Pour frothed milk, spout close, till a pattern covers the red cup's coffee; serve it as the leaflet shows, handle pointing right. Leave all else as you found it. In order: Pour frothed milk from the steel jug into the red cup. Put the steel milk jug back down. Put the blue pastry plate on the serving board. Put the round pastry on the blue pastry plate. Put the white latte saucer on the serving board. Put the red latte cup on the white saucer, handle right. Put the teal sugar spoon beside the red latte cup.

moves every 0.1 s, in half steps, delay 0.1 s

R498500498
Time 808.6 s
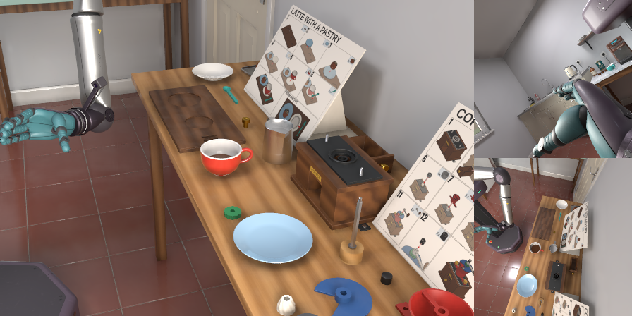C530 R403635495513501401410458487096t515488623i521606624m504606625r487607622l472604602e409571588

B502503501
B508511503
B517521506
B526532509
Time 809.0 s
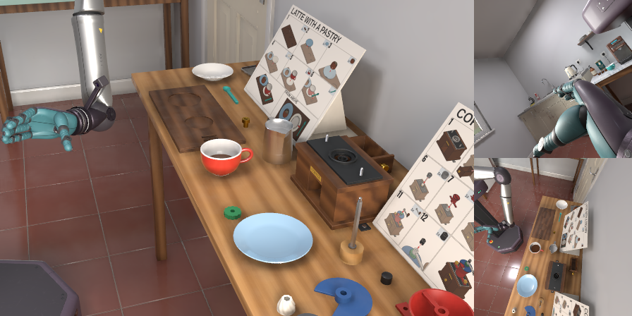C530 R405635497514502401410458487096t515488623i521606624m504606625r487607622l472604602e410572589

B533541512
B538548513
B540551514
B540552515
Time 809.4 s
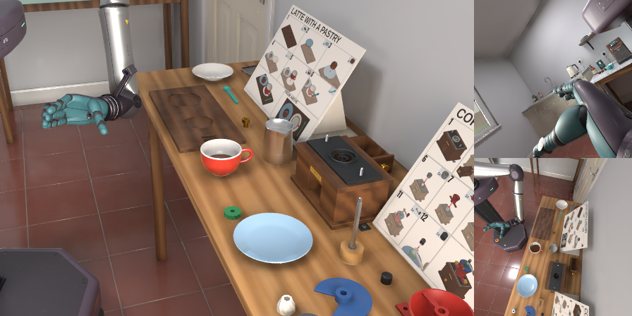C530 R421635518517501402411458484096t515488623i521606624m504606625r487607622l472604602e421572607

B539550515
B536546513
B531539511
B524531509
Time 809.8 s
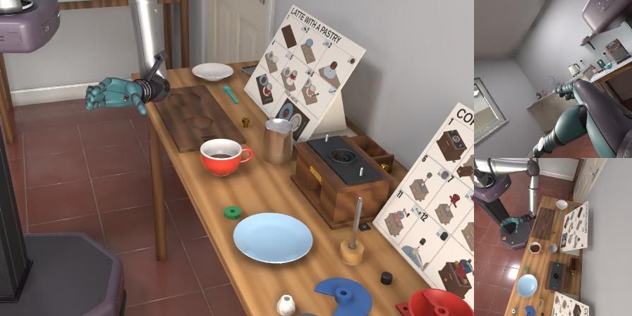C530 R438635542521501402411458480096t515488623i521606624m504606625r487607622l472604602e434571632

B517521506
B508510503
hold
hold
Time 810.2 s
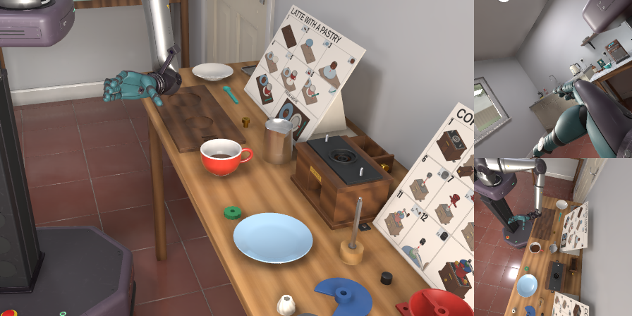C530 R444635551523501403412458479096t515488623i521606624m504606625r487607622l472604602e440571644

hold
hold
hold
hold
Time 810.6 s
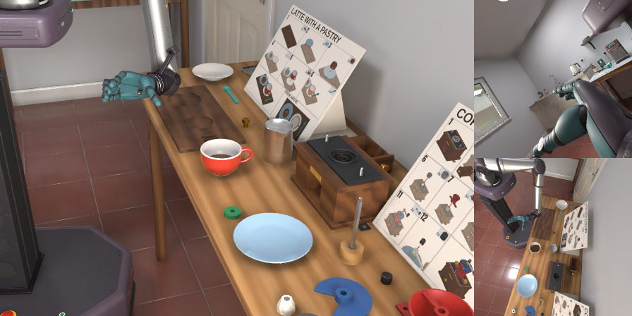C530 R443635551523501403412458479096t515488623i521606624m504606625r487607622l472604602e440571643

hold
R502496498503500494500
R510492499507500485500
R522488502513502471500
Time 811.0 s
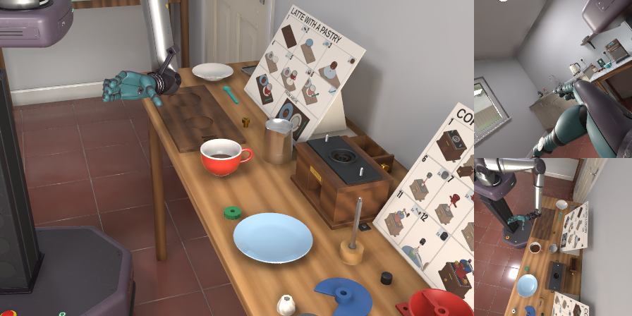C530 R444635551523502403411459479096t515488623i521606624m504606625r487607622l472604602e440571644

R534486503520502458500
R546486504525504444500
R556486505528504434500
R562488505530506430500
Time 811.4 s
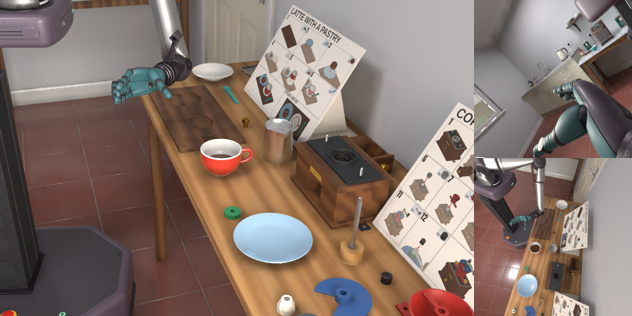C530 R449633552522507403404485477096t515488623i521606624m504606625r487607622l472604602e441562643

R564492506532508429500m500499500e498412478
R566492506532510429500e494416477
R564494506532510429500
R566496506532512429500
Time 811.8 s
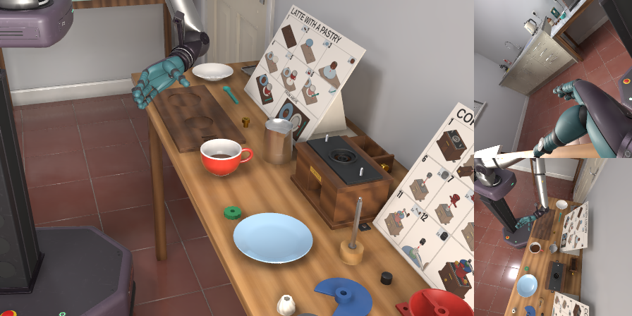C530 R460632553522515404406528483096t515488623i521606624m504606625r487607622l472604602e441547639

R564498506532514429500t500501500i500499500r500499500
R566498506532516431500
R566498506532516431500t500502500i500499500m500499500l500499500
R566498506532518431500t500500501
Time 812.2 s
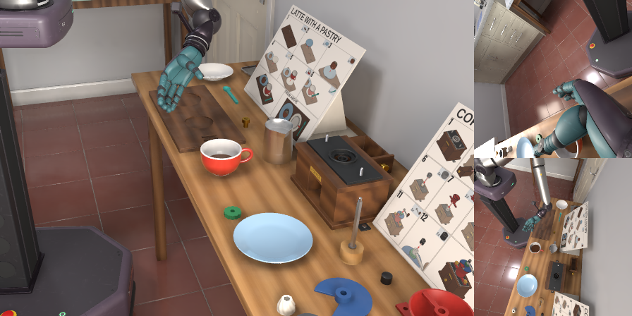C530 R471632554522523405424565498096t515489623i521604624m504605625r487606622l472604602e440535634

R564500506532520431500
R564500506532522431500l500499501e493456469
R564502506532522432500l500498502
R564502506532524432500t500500501l500499501
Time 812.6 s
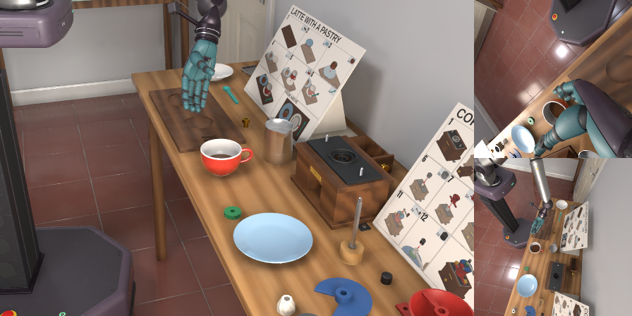C530 R482633556522531408456588519096t515489623i521604624m504605625r487606622l472603603e438526628

R564502506532526432500l500501500
R564502506532528432500
R566502506532530434500
R566504506532530434500
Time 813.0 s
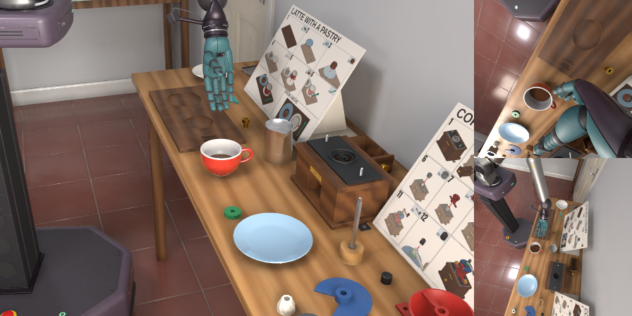C530 R493634557521539411496592539096t515489624i521604624m504605625r487606622l472602604e438521623

R566504506532532436500
R564506506530532436500
R564506506530534436500
R562508505530536436500
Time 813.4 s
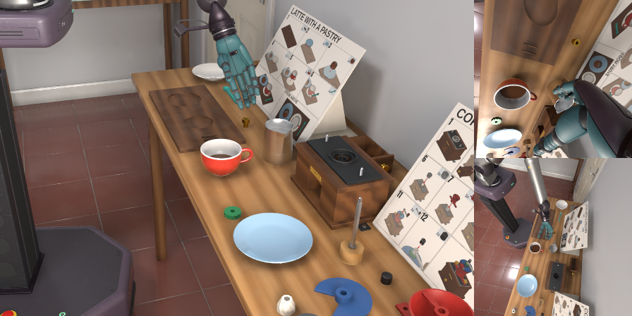C530 R504635558521547414536578551096t515489623i521604624m504605625r487606622l472602604e439519618

R562508505531538438500
R564510506531540438500
R564510506531540440500
R562514503529542440500e525546508
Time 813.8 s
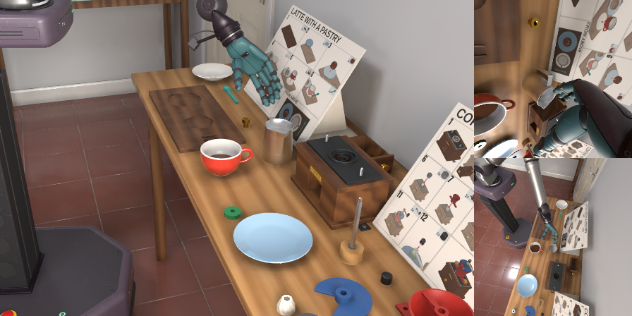C530 R515637560520555419571550551096t515489623i521604624m504605625r487606622l472602604e441522617

R560514503529542442500
R556516503527542446500
R548518504524538454500
R534516503517530463500
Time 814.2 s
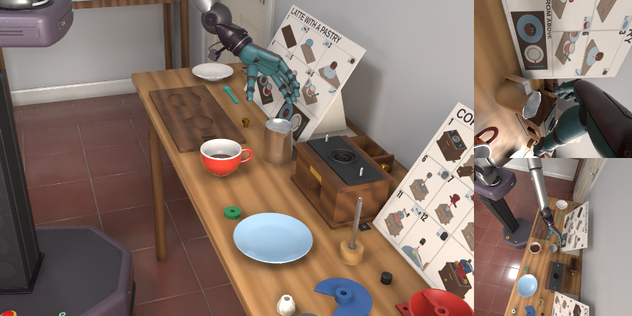C530 R525640561519561423592516536096t515489623i521604624m504605625r487606622l472602604e445530618

R522512502512520475500
R510508501507510485500
hold
hold
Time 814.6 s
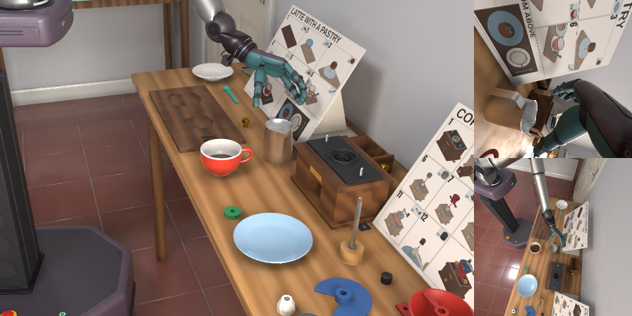C530 R529642562519564426597500525096t515489623i521604624m504605625r487606622l472602604e447537622

R498498498500500500500
hold
hold
hold
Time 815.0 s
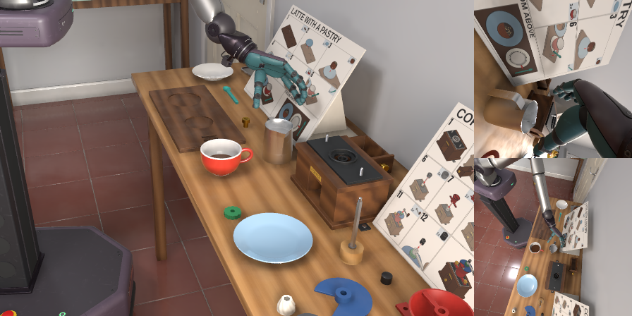C530 R529642561519564426597500525096t515489623i521604624m504605625r487606622l472602604e447537622

hold
hold
R496498496
hold
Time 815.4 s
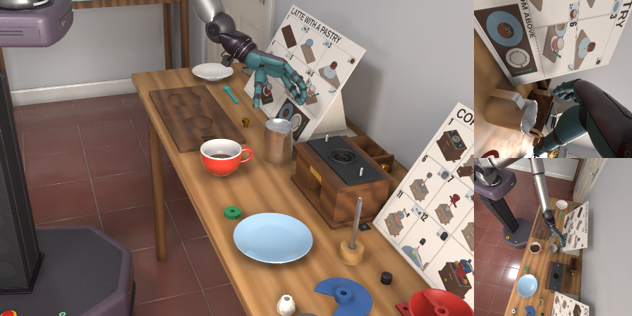C530 R529642561519564426597500525096t515489623i521604624m504605625r487606622l472602604e447537622

hold
R498498498
hold
hold
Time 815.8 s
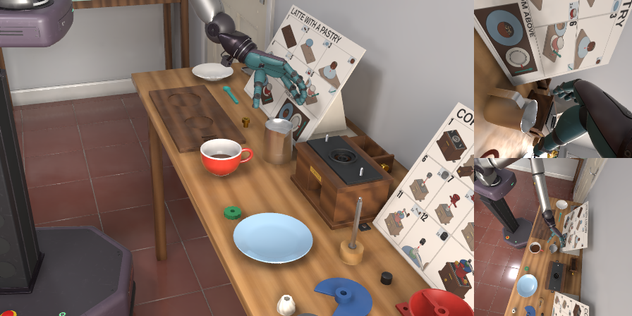C530 R529642561519564426597500525096t515489623i521604624m504605625r487606622l472602604e447537622

R496506496
R497518492
R495540486
R498556480
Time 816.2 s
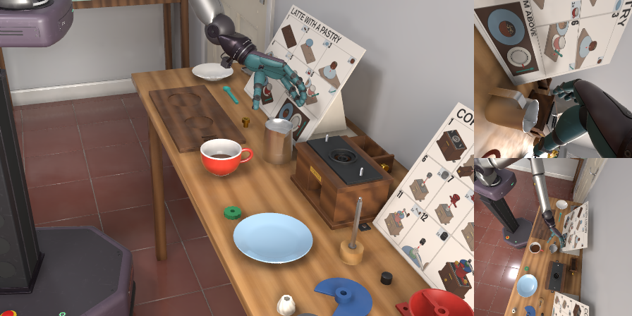C530 R529643561519564426597500525096t515489623i521604624m504605625r487606622l472602604e448538621

R498570478
R500572476500498500500
R502568478
R502558482t500506501i500493501m500494500r500494500l500495503
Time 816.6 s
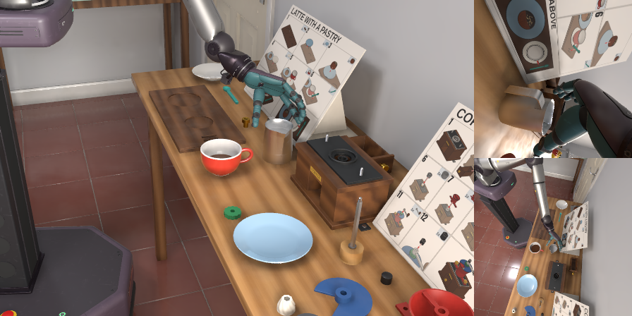C530 R529653558519564426597500525096t515489623i521604624m504605625r487606622l472602604e452546618

R501542488t500512501i500485501m500488500r500488500l500490505
R499526492t500513501i500486501m500488500r500488500l500489504
R499514494t500511500i500489500m500488500r500488500l500489502
Rt500510500i500489500m500488500r500488500
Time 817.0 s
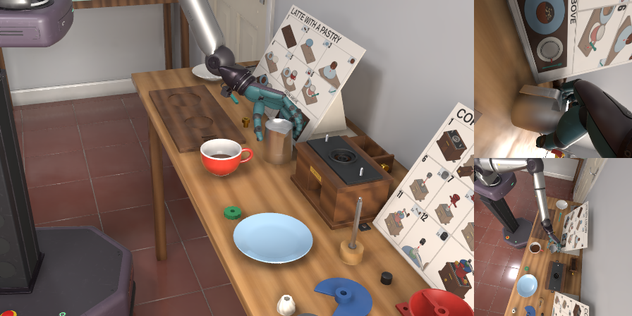C530 R529662555520564426597500526074t515502625i521590626m504592625r488593622l472590609e454553616

Rt500510500i500502500m500488500r500488500l500494500
Rt500506500i500497500m500501500r500496500l500500501
Rt501522499i500489500m500498500r500498500
Rt503537494i500479498m500493498r500497500l500502500
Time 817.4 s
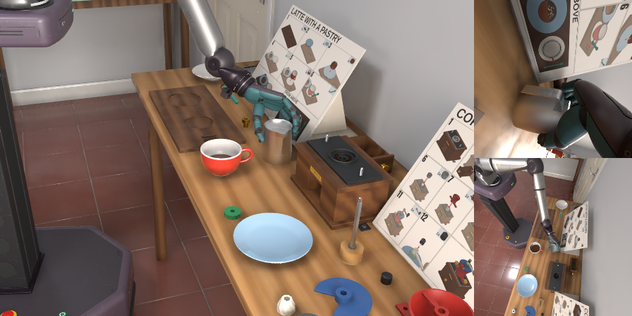C530 R529662555520564426597500526067t515505625i521588626m504587626r487584622l472585609e454553615

Rt503540492i499478498m500490498r500495499
R500500500t504541491i499475497m501487498r501494499l500498500
R500498500l500497500
R498494500
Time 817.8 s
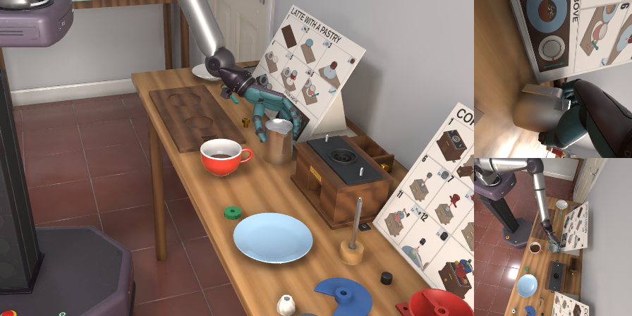C530 R529662555520564426597500526064t515508625i521588625m504587625r487584622l472584609e454553615

R496486500502502500500
R496474500504502500500
R490456499508504501500
R482440498512506501500t500540491i499474497
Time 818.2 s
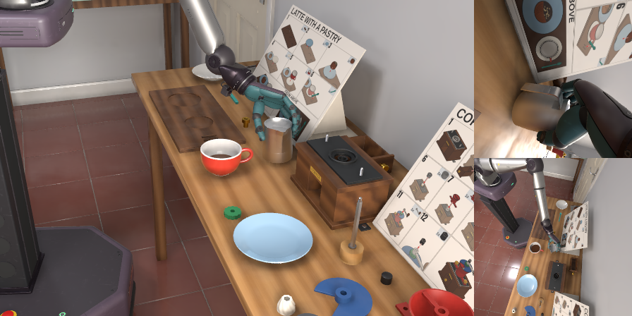C530 R529660555519565427597500525064t518508625i521588625m504586625r488583621l472582609e454552615

R468428499518508502500
R454424502526510502500
R436430502532514503500t498540491r500495500
R419442503538516505500
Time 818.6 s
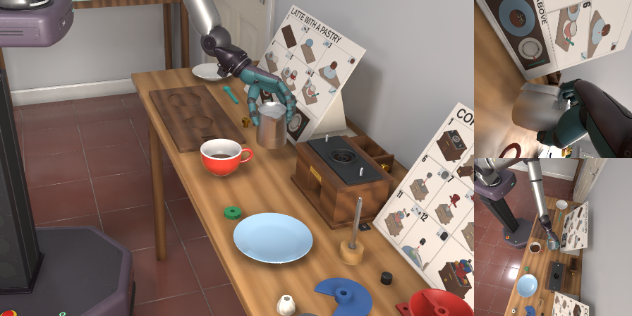C530 R524650556515573433598499521064t518508625i521588625m504586625r488582621l472582609e451538611

R407462504542518506500
R401484504542518506500
R403506504542518506500
R411526504540518505500e480470388
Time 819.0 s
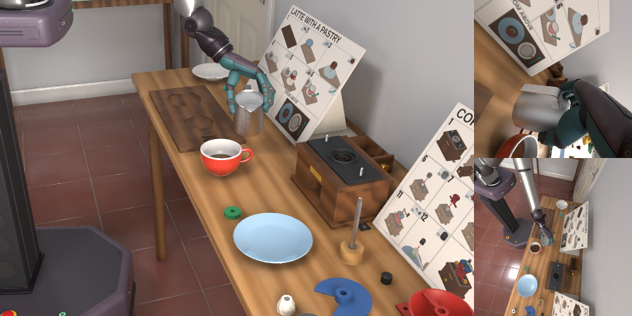C530 R509645557507586450599498511064t516508625i521588625m504586625r487582622l472582609e445520597

R427536504536516505500e489490395
R444540503530512505500e494506405
R460536503524510502500e500514430
R474530502516506501500
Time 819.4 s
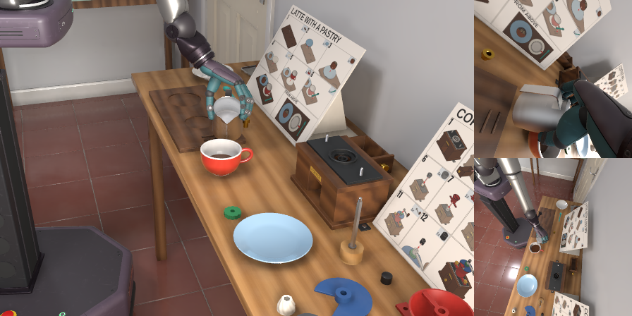C530 R497651558501595467600500502064t515508625i521588625m504586625r487582622l472582609e443517580

R486520501510504501500
R494508499506502501500
hold
R498498500
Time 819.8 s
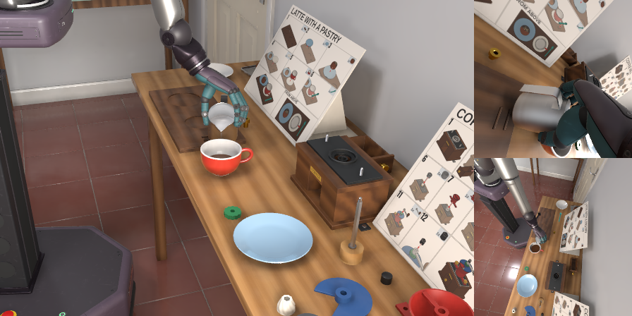C530 R495655559500596473600500499064t515508625i521588625m504586625r487582622l472582609e443519574

hold
hold
hold
hold
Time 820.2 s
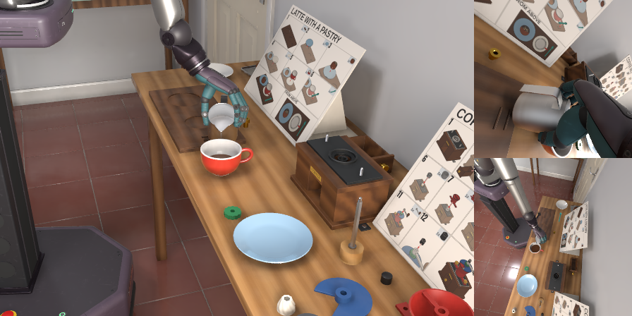C530 R495655559500596473600500499064t515508625i521588625m504586625r487582622l472582609e443519574

hold
R496498502
hold
hold
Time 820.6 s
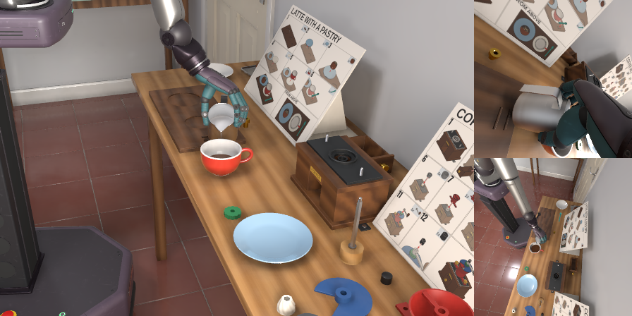C530 R495655559500596473600500499064t515508625i521588625m504586625r487582622l472582609e443519574

hold
hold
hold
hold
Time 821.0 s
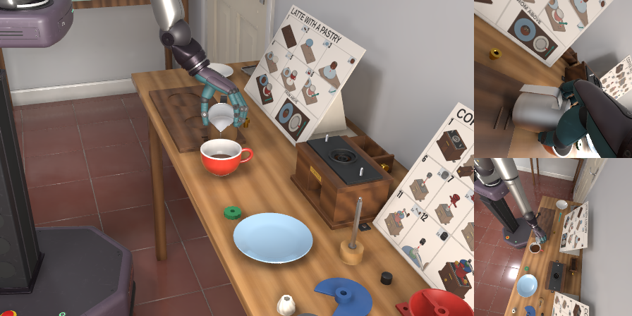C530 R494655559500596473600500499064t515508625i521588625m504586625r487582622l472582609e443519574

hold
hold
hold
R500496498500498500500
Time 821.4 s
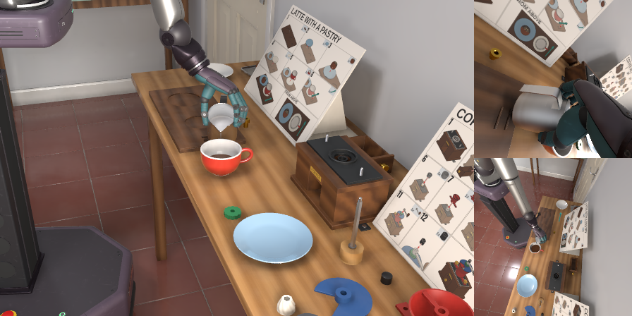C530 R494655559500596473600500499064t515508625i521588625m504586625r487582622l472582609e443519574

R500498498502498498500
R500498498508496499500
R498500496516496497500
R499498494522498498500
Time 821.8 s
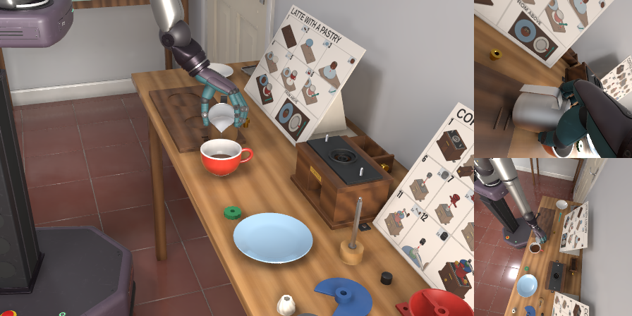C530 R495655559500597475600500501064t515508625i521588625m504586625r487582622l472582609e443519572

R497498492526498498500
R499496494528500500500
R499496494526500500500
R500494496520500500500
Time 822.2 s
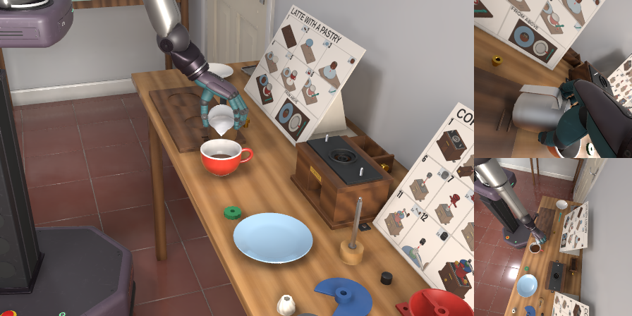C530 R495655558501599489600499502064t515508625i521588625m504586625r487582622l472582609e438520557

R498494496514500499500
R498494498510500499500
R498494498508500499500
R498496500506500499500
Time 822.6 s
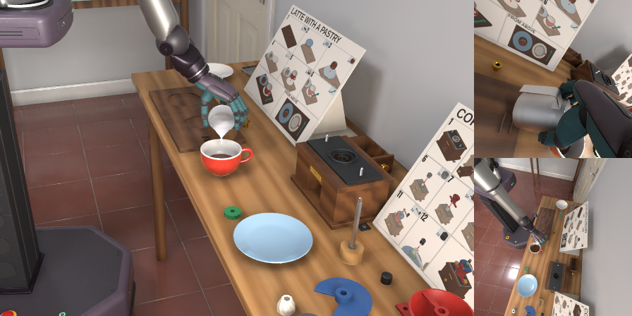C530 R495655558501600497600499502064t515508625i521588625m504586625r487582622l472582609e434522547

R498496498506500499500
hold
R498494498506500501500
R498494498506500501500
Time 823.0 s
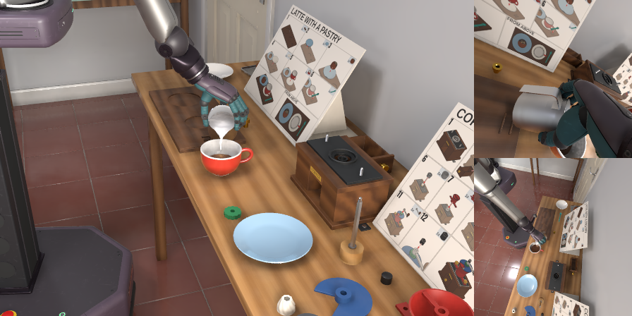C530 R495655558501600501600498502064t515508625i521588625m504586625r487582622l472582609e432523543

R498496498506500501500
R498496498506500499500
R498496500506500501500
R498496500
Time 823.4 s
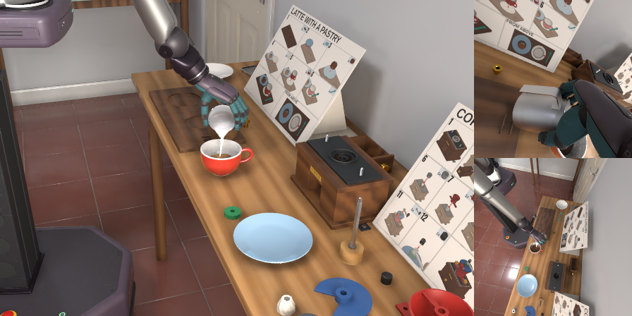C530 R495654557501600504600499502064t515508625i521588625m504586625r487582622l472582609e430524540

R498496500504500500500
R498496498504500498500
R498496498504500498500
hold
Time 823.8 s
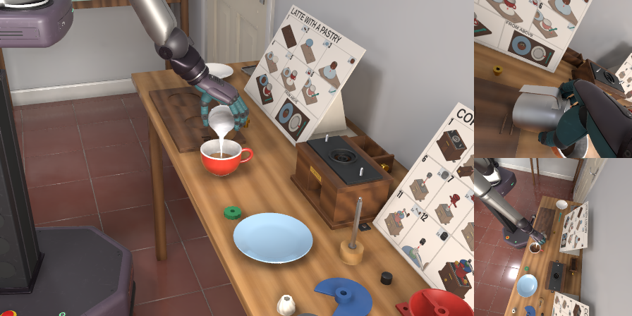C530 R495654557501600506600499501064t515508625i521588625m504586625r487582622l472582609e428525538

R498496500504500500500
Rr502494499
R498496500504500500500
R498496500
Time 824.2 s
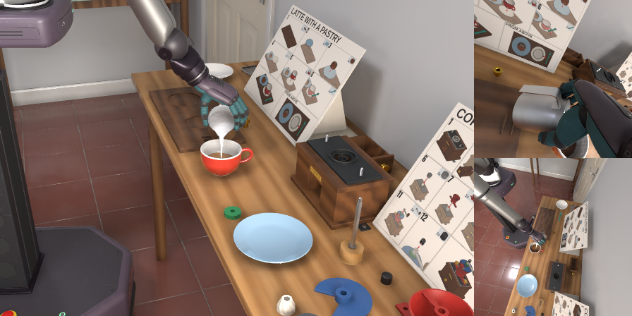C530 R495654557501600508600499501064t515508625i521588625m504586625r488582621l472582609e427526535

hold
R498496500502500498500
R498496500504500498500
hold
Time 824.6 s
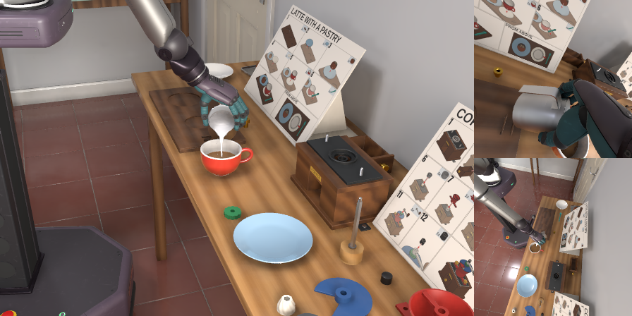C530 R495654557501600509600498502064t515508625i521588625m504586625r488582621l472582609e426526534

R498496498504500500500
hold
R498496498504500500500
hold
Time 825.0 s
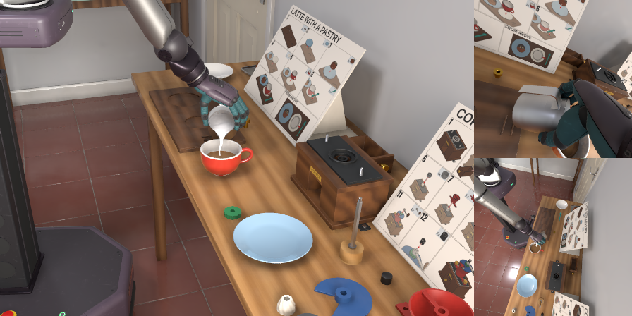C530 R495654557501599511600499502064t515508625i521588625m504586625r488582621l472582609e425527532

hold
R498496500502500500500
R498496500504500500500
hold
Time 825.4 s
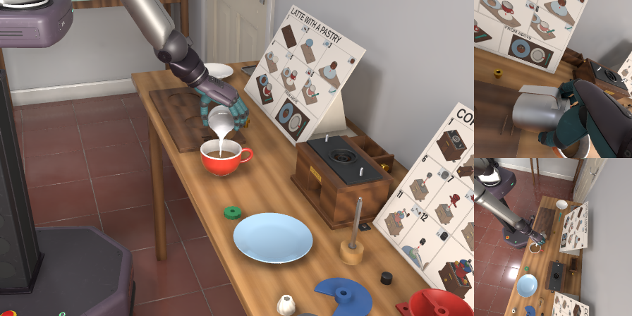C530 R495654557501599512600499502064t515508625i521588625m504586625r488582621l472582609e424528531

hold
R498496500502500498500
R498496500504500498500
hold
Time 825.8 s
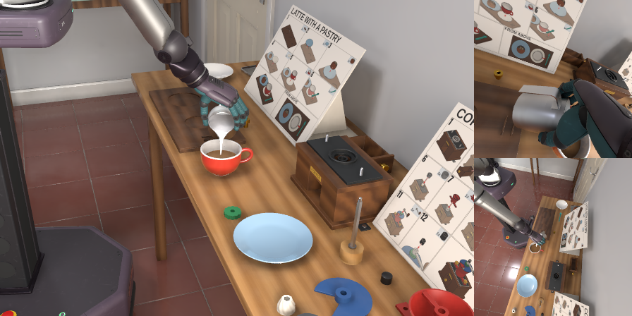C530 R495654557501599514600498502064t515508625i521588625m504586625r488582621l472582609e423529529

R498496498504500500500
Rt502540491r500495500
R498496498502500500500
R498496500502500500500
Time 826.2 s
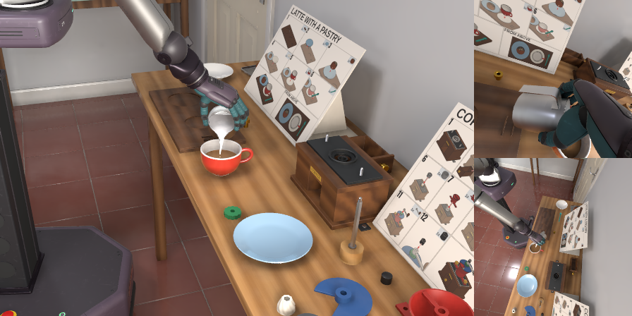C530 R495654556501599516600498501064t515508625i521588625m504586625r488582622l472582609e421530527

R498496500504500500500
R498496500
R498496498
R498496498502500498500
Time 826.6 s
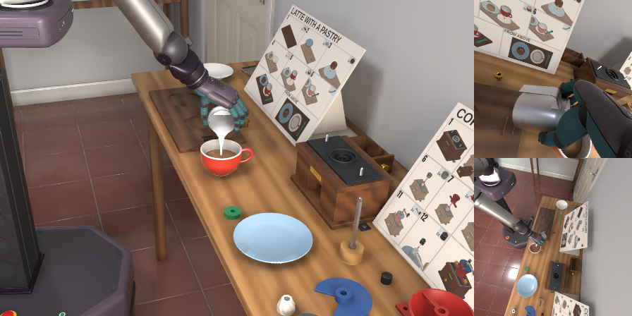C530 R495653556501598518600499501064t515508625i521588625m504586625r487582622l472582609e420531526

R498496500504500498500
R498496500
hold
R498496498504500500500
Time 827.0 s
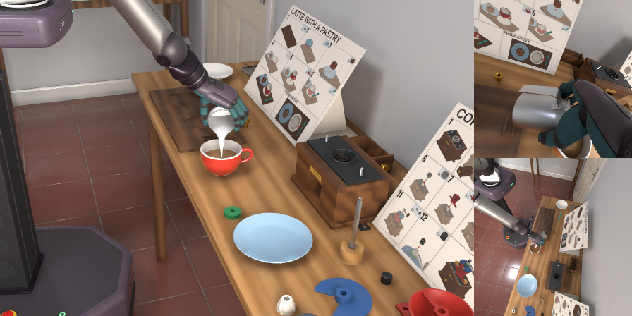C530 R495653556502598519600498501064t515508625i521588625m504586625r487582622l472582609e418532524

hold
hold
R498496500502500500500
hold
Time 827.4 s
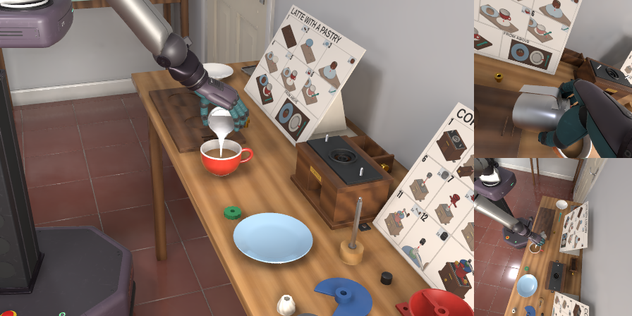C530 R495653556501598521600498502064t515508625i521588625m504586625r487582622l472582609e417533523

hold
hold
hold
hold
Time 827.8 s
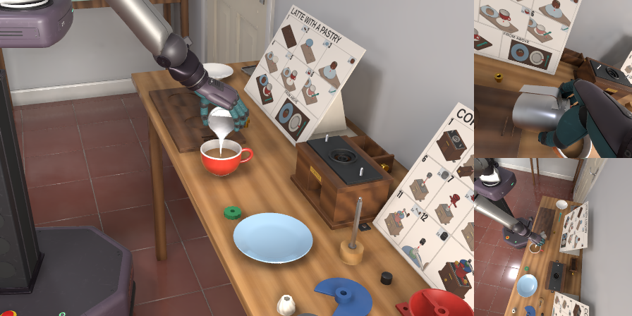C530 R495653555501598521600499501064t515508625i521588625m504586625r487582622l472582609e417533522

hold
hold
Rt503540491m500487498
hold
